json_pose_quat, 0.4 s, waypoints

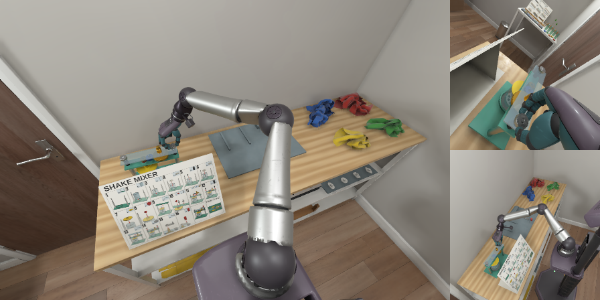R 620 134 227, 1 -2 -100, 0 100 -2, 20, tips 15 31 124, 23 66 125, 6 64 125, -10 40 63, -21 40 57. Base. Camera 17 124 832, 61 -24 -75, -37 -93 0
{"arm": {"position": [0.620, 0.134, 0.227], "rotation": [0.003, 0.002, 1.000, -0.010], "gripper": 0.020, "thumb": [0.015, 0.031, 0.124], "index": [0.023, 0.066, 0.125], "middle": [0.006, 0.064, 0.125], "ring": [-0.010, 0.040, 0.063], "little": [-0.021, 0.040, 0.057]}, "base": [0.000, 0.000, 0.000]}

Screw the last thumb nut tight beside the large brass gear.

{"arm": {"position": [0.618, 0.134, 0.229], "rotation": [0.004, 0.472, 0.882, -0.001], "gripper": 0.005, "thumb": [0.017, 0.042, 0.121], "index": [0.022, 0.062, 0.123], "middle": [0.005, 0.056, 0.122], "ring": [-0.010, 0.040, 0.059], "little": [-0.021, 0.040, 0.054]}}
